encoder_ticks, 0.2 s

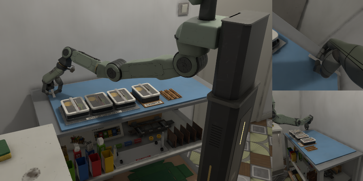R joints -4 65 34 30 -78 -59, 855 163 852, 3 -2 -100, 47 88 0, 0, tips 22 43 128, 24 69 130, 8 53 77, -13 51 68. Torso joints 481. Base. Camera -414 986 1599, 55 -70 -45, -78 -62 1
2004,2793,2435,2394,1160,1375,0,22,43,128,24,69,130,8,53,77,-13,51,68,481,0,0,2048

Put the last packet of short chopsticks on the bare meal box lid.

2004,2794,2424,2395,1169,1369,0,22,46,127,25,66,129,8,53,77,-13,51,68,502,0,0,2048
